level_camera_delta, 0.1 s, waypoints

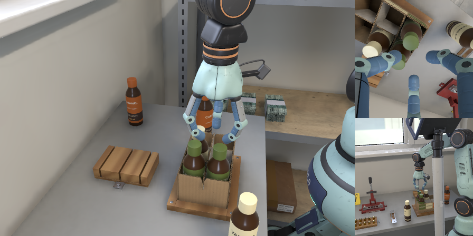R 72 332 474, 0 100 0, -23 0 -97, 41, tips 0 -29 147, 24 14 146, -25 14 146. Base. Camera 1399, -1 54 84, 100 1 0

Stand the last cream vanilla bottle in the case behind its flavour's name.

R530510400499500500501t500500500i500500500m500500500 B500500500
